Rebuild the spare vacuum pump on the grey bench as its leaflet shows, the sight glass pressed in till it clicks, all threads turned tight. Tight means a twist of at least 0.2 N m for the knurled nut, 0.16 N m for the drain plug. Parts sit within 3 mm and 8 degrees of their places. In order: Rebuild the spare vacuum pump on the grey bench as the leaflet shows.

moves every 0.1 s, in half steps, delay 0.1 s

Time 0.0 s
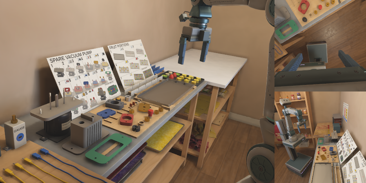C521 R556556479500600499581501558110e589499398

hold
B500500494
B500500479
R502500501 B500500460
B500500446
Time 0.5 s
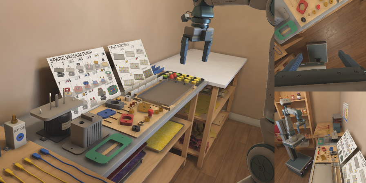C521 R562556482500600499584501554110e591499399

R504500502 B500500446
B500500457
B500500477
R498500499 B504500494
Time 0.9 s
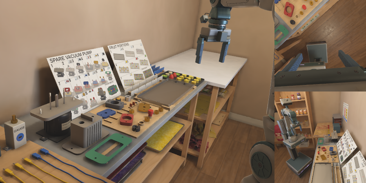C521 R577556486500600499590501543110e594499400

R496500498 B515500503
B529500503
B542500501
B553500500
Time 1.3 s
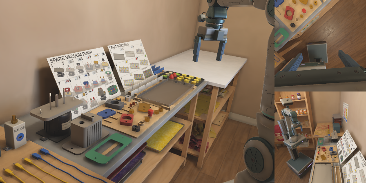C521 R572556495500600499590501543110e590499410

B560500500
B565500500
B565500500
B563500500
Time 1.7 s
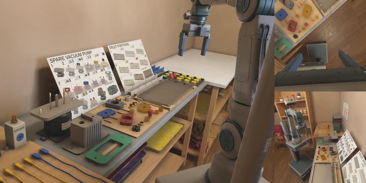C521 R562556516500600499590501543110e581499427

B557500500
B549500500
B537500500
B524500500
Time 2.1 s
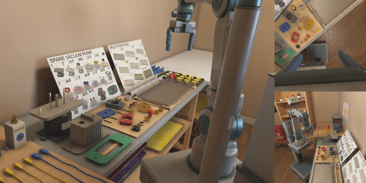C521 R552557536500600499590501543110e571499448

B510500500
hold
hold
hold
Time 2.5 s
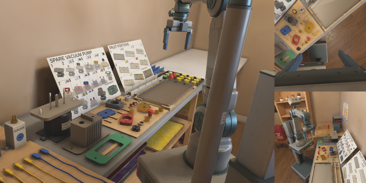C521 R550556540500600499590501543110e568499454

hold
hold
hold
R486504511500498500460
R470512521500494500460
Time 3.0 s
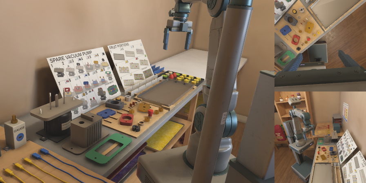C521 R550556540500600499590501543109e568499455

R455536533500492500460
R444558541500490500476
R438576545500490500500
R434582548500490500500
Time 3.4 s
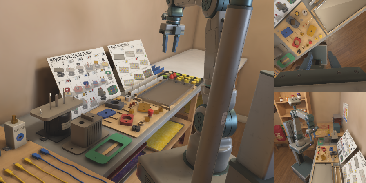C521 R540565547500600499587501549046e563502464

R435586546502488501500
R438588545502488501500
R438588545502490501500
R438588545502490501500
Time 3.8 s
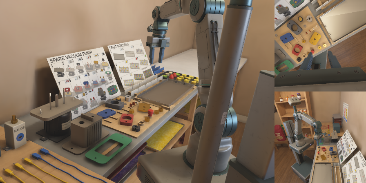C521 R527583556500600499583500556046e556509477

R440590544502490501500
R440592544502490501500
R441592542500490500500
R442594540500490500500
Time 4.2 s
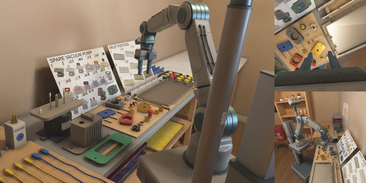C521 R514602565500600500579500561046e548519491

R446590538502490501500
R451586536502492501500
R461576530502494501500
R471564523502494501500
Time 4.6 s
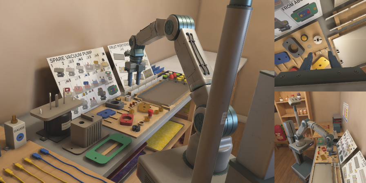C521 R503621573500600499575500566046e540531501

R479546514
R488534510
R496518504
R500506500
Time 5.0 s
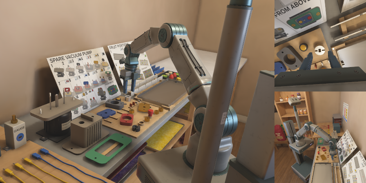C521 R499630576500600500573500568046e538537505

hold
hold
R500514500500498500500
R498526499
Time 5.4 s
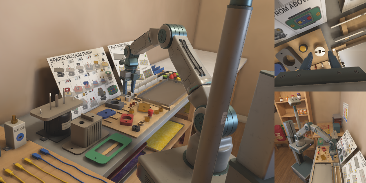C521 R499630576500600500573500568046e538537504

R498534499
R498530499
R500526500500498500500
R500522500
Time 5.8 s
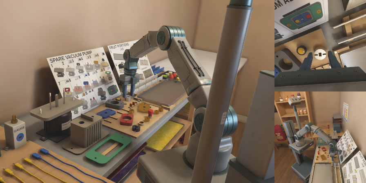C521 R499637576500600500573500569046e537539506

R500512500
hold
hold
R500500500500500500460
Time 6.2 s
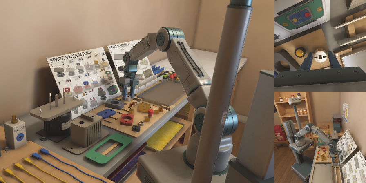C521 R499639576500600500572500569046e537540507

R500500500500500500460
R500500500500500500460
R500500500500500500490
R499496497500500500490
R496482494500502500490
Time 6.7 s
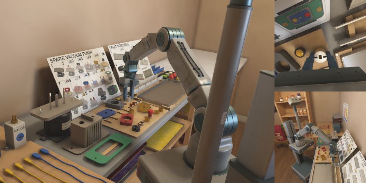C521 R499639575500600500572500569036e537540507

R489464486500506500500
R476452468500514500500
R460446449500520500500
R450444435500524500500
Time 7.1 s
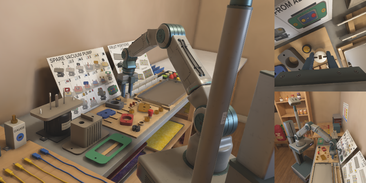C521 R494630569500600500578500562036e535534501

R445444426498528499500
R442446422497530501500
R441446422499530502500
R442450422500530500500
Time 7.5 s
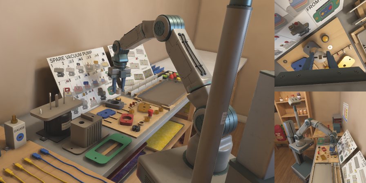C521 R484621556500600500588501547036e532527492

R441452422500530500500
R439454421498530499500
R440454419498532499500
R440454419500532500500
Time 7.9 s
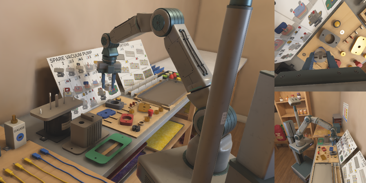C521 R470610537500600499597500524036e527520478

R440456419500532500500
R440458419500530500500
R439460421500530500500
R438460418500532500500
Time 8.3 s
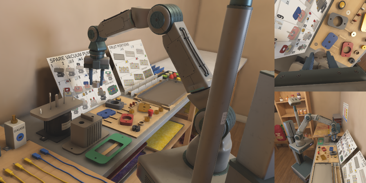C521 R459602522500600500600500504036e525518470

R438462418499532502500
R438466418499532502500
R436468417500532500500
R435470414500534500500
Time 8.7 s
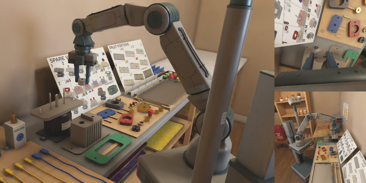C521 R446594505500600500598500481036e521517462

R435474414500534500500
R442482420497532501500
R445494426498528499500
R455510442500522500500
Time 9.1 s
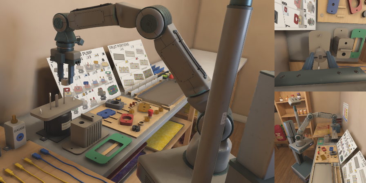C521 R432590486501600499590499457036e513521453

R467522455500516500500
R483528476499510502500
R493526492
R500516500
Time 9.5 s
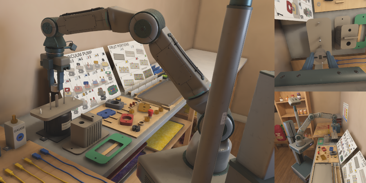C521 R428595480501600499586499449036e510523450

hold
hold
R500498500
R500500500
R503504499
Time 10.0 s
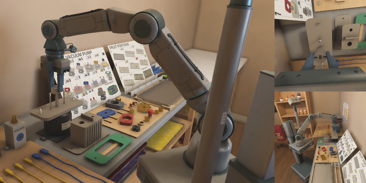C521 R428596480500600499586499449036e509523451

R505508498501498498500
R504510500
R502512501
R502508501
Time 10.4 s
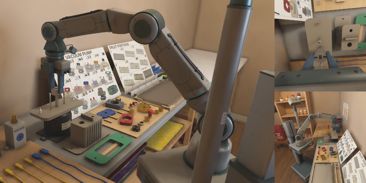C521 R428598480501600500587499450036e509523450

R500506500
hold
R500500500
hold
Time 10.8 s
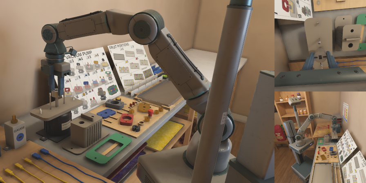C521 R428599480501600500587499450036e509523450

hold
R502516501
R502534501
R500544500
R501542498
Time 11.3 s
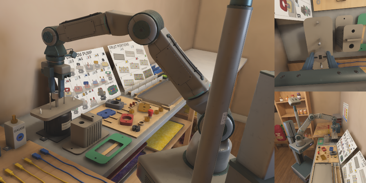C521 R428603480501600500587499450036e508524451

R501536498
R500530500
R500516500
hold
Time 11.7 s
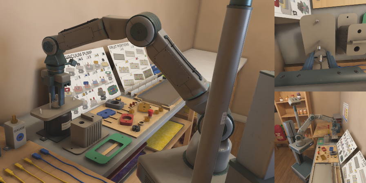C521 R428611480501600500587499450036e506526451

hold
R500500500500500500540
R500500500500500500540
R502500501500500500540
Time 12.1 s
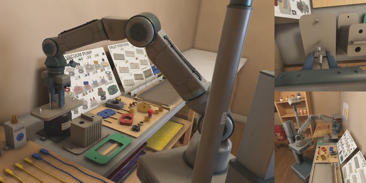C521 R428611480501600500587499450051e506526451

R502500501500500500526
hold
hold
R502496501
R509484509
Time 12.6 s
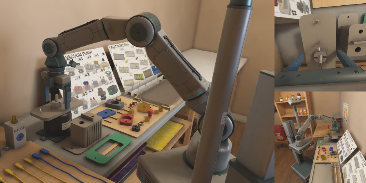C521 R428612480501600500587499450102e507526451

R518474522
R535478546500496500500
R553492569500494500500
R565504586500492500500
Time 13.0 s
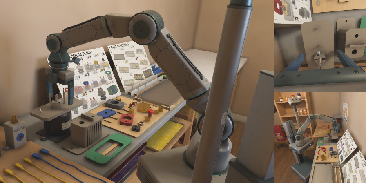C521 R433608487501600500588499452102e511522454

R569510590500492500500
R569514590500492500500
R571518591500494500500
R571522591500492500500
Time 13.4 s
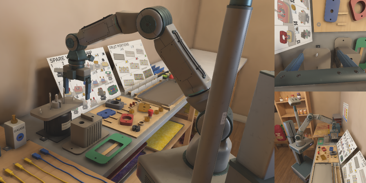C521 R446609503501600500590499456102e516520460

R569524590500492500500
R569528590500492500500
R570530588500494500500
R568534587500494500500
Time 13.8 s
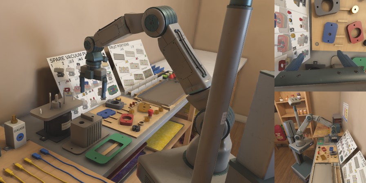C521 R460614522500600499592499461102e521520469

R567536586502492501500
R564538583502492501500
R558540576500494500500
R548540562500496500500
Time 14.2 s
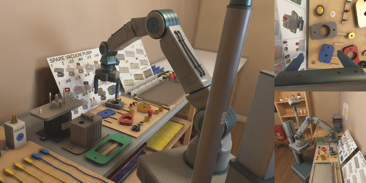C521 R474622540500600500594500466102e524523479

R536540549500496500500
R524534532
R513528518
R504516506
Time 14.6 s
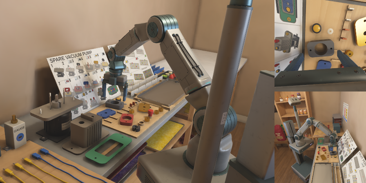C521 R482630550500600499595500469102e525528487

R502506501
hold
hold
R500514500
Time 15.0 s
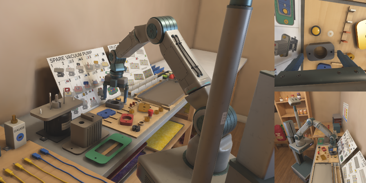C521 R482632551500600499595500469102e525529488

R500530500
R501534498500498500500
R502526501
R503514499
